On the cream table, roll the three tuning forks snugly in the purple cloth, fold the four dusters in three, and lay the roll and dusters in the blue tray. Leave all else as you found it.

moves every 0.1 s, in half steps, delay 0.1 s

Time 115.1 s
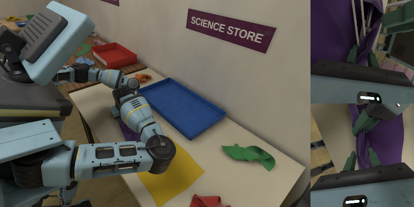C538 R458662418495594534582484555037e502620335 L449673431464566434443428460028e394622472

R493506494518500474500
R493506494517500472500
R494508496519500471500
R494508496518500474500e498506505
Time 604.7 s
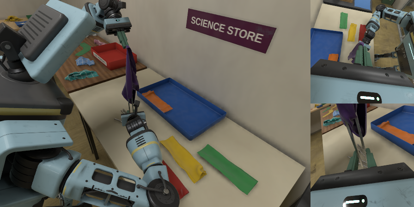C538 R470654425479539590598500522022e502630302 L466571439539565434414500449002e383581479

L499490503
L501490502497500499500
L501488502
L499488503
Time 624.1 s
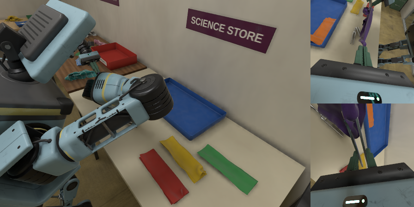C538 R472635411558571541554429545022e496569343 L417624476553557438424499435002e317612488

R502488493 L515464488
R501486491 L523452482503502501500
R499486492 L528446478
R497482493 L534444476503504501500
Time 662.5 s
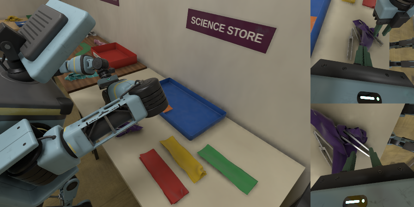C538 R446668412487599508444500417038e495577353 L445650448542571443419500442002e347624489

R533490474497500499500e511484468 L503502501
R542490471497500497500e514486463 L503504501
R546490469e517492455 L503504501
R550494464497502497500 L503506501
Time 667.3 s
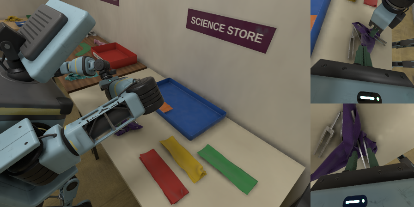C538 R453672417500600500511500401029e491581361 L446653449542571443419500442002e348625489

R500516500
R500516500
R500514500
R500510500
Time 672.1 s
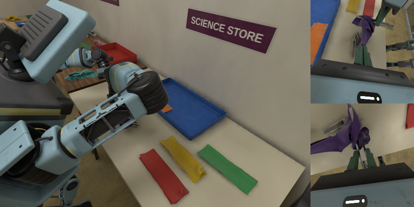C538 R456648414500600500551500414022e493571351 L443638456545564438419500442002e345622490

L505498509497504499500
L505500509
L505500509500502500500
L504500511500504500500
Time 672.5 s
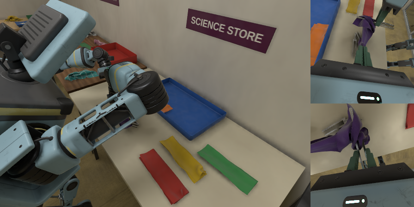C538 R456648414500600500551500414022e493571351 L445638458544563436417500444002e346622490

L504500511
L504500511499502498500
L505500509499502498500e509494501
L505500509500504500500
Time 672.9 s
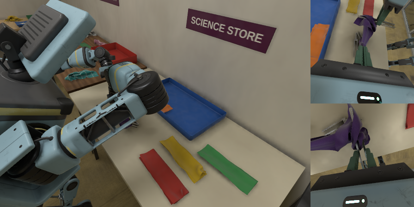C538 R456648414500600500551500414022e493571351 L445638460543563435416500445002e348622490

R500500500 L504500509
L504500511497502499500
L502498512497502499500
L502500512500502500500
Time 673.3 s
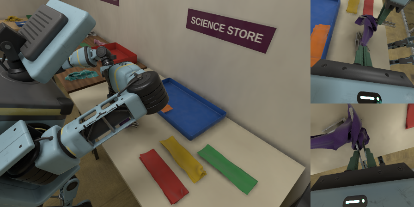C538 R456648414500600500551500414022e493571351 L446638463541562433415500447002e350622490

L502500512500502500500
L502500512500502500500
L502500510
L499500509
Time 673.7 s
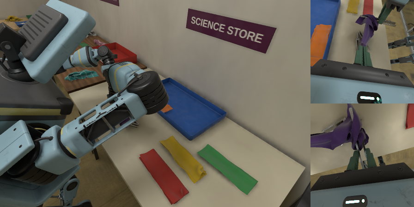C538 R456648415500600500551500414022e493571351 L447638465540562433414500449002e351621490

L497500510
L498500511
L498500511
L497498510
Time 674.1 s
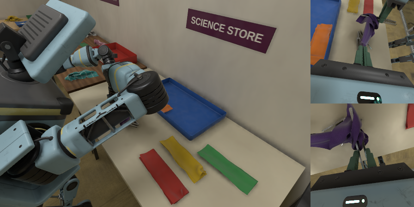C538 R456648415500600500552500414022e493571351 L446638467540562433414500448002e351621490

L495498510
L494500513
L494500513
L495500510
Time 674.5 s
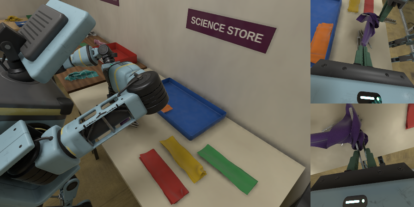C538 R456648415500600500552500414022e493571351 L445638469540562433414500449002e350621490

L495498510
L494498513
L494498513
L494498513
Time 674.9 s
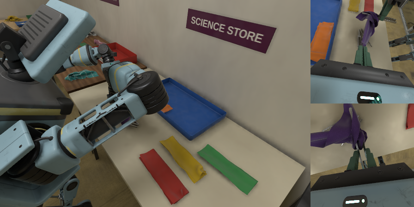C538 R456648415500600501552501415022e494571351 L445637471540562432414500449002e350621490

L494500513
L494500513
L492498514
L493498516
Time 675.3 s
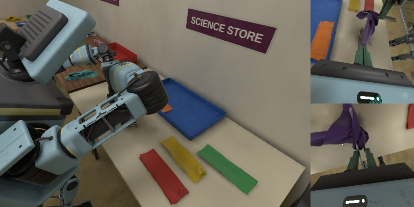C538 R456647415500600501552501415022e494571351 L444637473540562432414500449002e349621490

L493498516
L491498516
L491498516
L491498516
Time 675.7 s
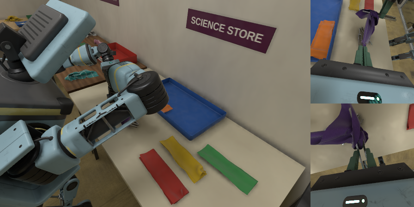C538 R456647415500600502553502415022e494571351 L442637475540561432414500449002e349621490

L490496519
L490496519
L491496521
L489496521
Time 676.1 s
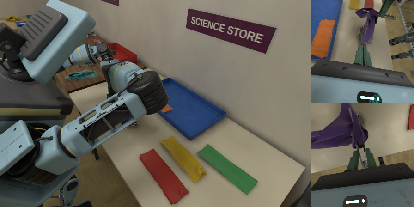C538 R456647416500600502554502416022e494571351 L441637477540561432414500449002e349621490

L489496521
R500500500500500500500 L500500500500500500500
L503498497
hold
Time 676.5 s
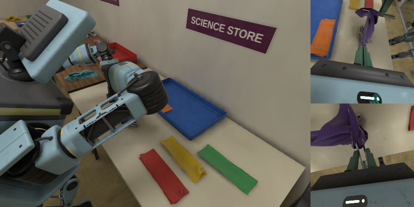C538 R455647416499600504556504417022e494571351 L441638477540561431414499449002e349621490

hold
hold
hold
hold
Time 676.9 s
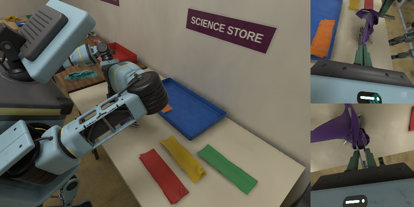C538 R456647416499600504555503417022e494571351 L441637477540561431414499449002e349621490

hold
hold
hold
hold
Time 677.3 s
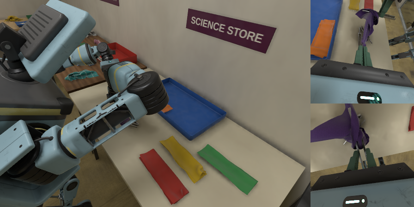C538 R456647416499600504555503417022e494571351 L441637477540561431414499449002e349621490

hold
hold
hold
hold
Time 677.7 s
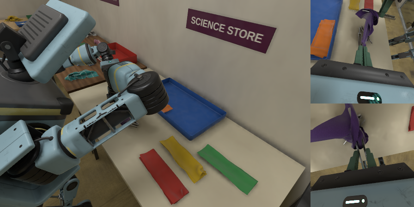C538 R456647416499600504555503417022e494571351 L441637477540561431414499449002e349621490

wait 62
L500486504502498499500
L501474504
L503464503
L505460502503500501500
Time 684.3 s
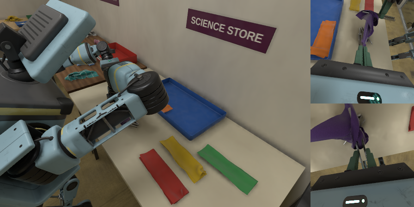C538 R456647416499600504555503417022e494571351 L442633477541561432414500449002e350619490

L505458502
L505456502503498501500
L507456502
L509456501503498501500
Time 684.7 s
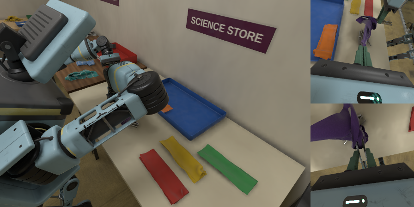C538 R456647416500600504555504417022e494571351 L443626477540562433414500448002e353616491

L512456498504500500500
L517454494504500500500e520468501
L520454490504498500500
L522454490505498502500
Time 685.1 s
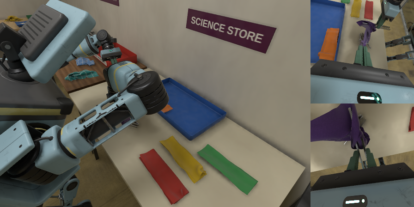C538 R456647416500600504555504417022e494571351 L447617475540564435414500449002e357610491

L524456489
L523458487503500501500
L523460487505500502500
L523460487
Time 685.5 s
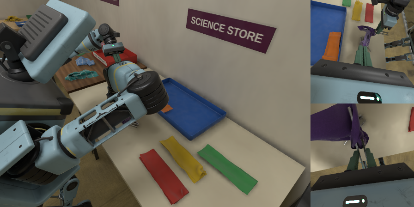C538 R456646416500600504555504417022e494571351 L452609471538567436414500449002e364605490

L524462484503498501500
L523466482503498501500
L525466482
L529466480504500500500
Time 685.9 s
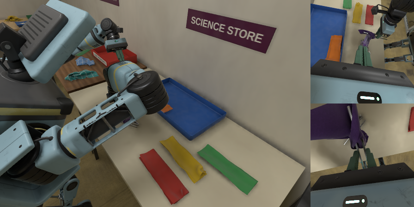C538 R456646416500600504555503416022e493571351 L457603467537569438414500448002e371601488

L528466478
L528468478503498501500
L525470482502498499500
L523472482502498499500e519472488
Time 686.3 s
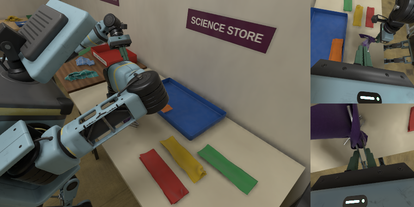C538 R456646416501600504555503416022e493571351 L463597462536571440414500449002e378596484

L518478487
L515482490
hold
hold
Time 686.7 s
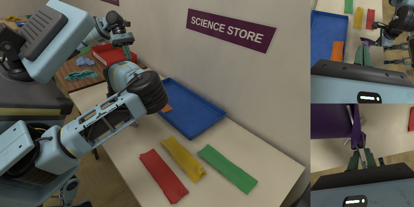C538 R456646416501600504554503416022e493570351 L467594459536572440414500448002e381593483

L501492502
hold
hold
hold
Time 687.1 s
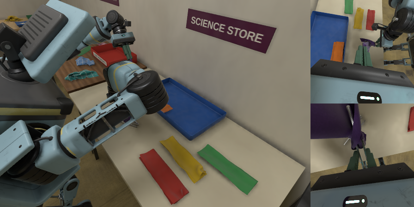C538 R456646416501600504554503416022e493570351 L467594459536572440415500448002e381593483

hold
hold
hold
hold
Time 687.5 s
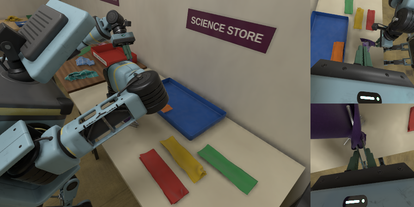C538 R456646416501600504554503416022e493570351 L467594459536572440415500448002e381593483

hold
hold
hold
hold
hold
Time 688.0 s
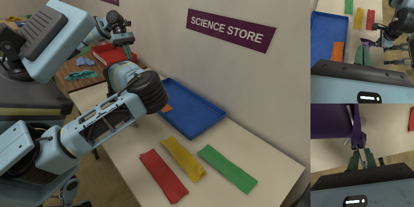C538 R456646416501600504554503416022e493570351 L467594459536572440415500448002e381593483

hold
hold
hold
hold
hold
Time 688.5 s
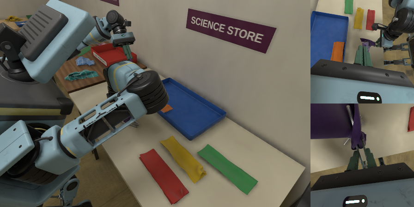C538 R456646416501600504554503416022e493570351 L467594459536572440415500448002e381593483

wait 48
L498494505
L491498510
L482502515499500498500
L478506521
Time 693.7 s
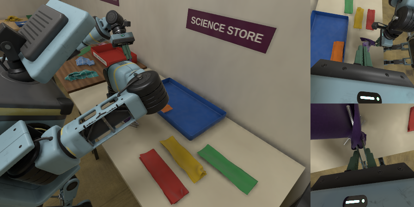C538 R456646416501600504554503416022e493570351 L465595460536572440414500448002e379594484

L474508523497500497500
L471512524
L470516527497500497500
L468516527495500498500
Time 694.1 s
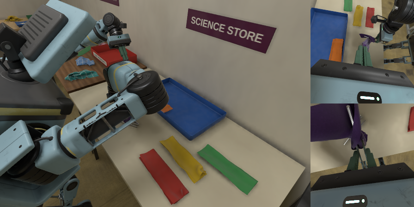C538 R456646416500600504555503416022e493571351 L460599464537570439414500448002e373598487

L468518527495500498500
L470520527497500497500
L471522524497500497500
L473520523497500497500
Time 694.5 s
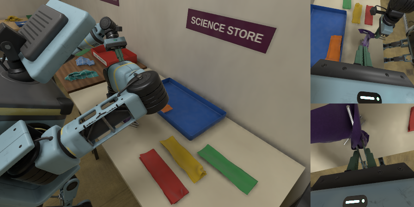C538 R456646416500600504555503416022e493571351 L453604469538568437414500449002e367603489

L472522522497500497500
L474526521497500497500e465512509
L474528523497500497500e464514507
L474530523497500497500
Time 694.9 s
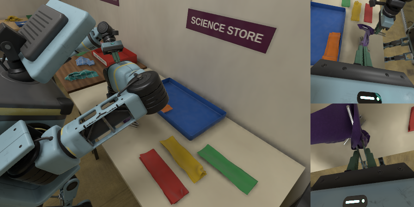C538 R456646416500600504555503417022e494571351 L448610473539566435414500449002e360607491

L476534520
L476536520497498499500
L475536518497498499500
L477538518497500497500
